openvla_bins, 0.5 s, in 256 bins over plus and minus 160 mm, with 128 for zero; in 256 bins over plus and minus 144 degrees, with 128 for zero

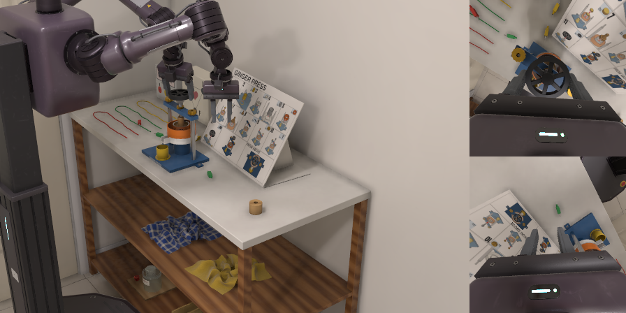R -42 -122 2134, 0 90 44, -100 1 -1, 36. L -188 -213 2280, 10 77 63, 91 19 -38, 78. Base. Camera 1040, 0 -90 -44

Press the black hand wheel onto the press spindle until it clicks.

128 128 128 128 128 128 84 127 123 125 128 128 128 159 128 128 128
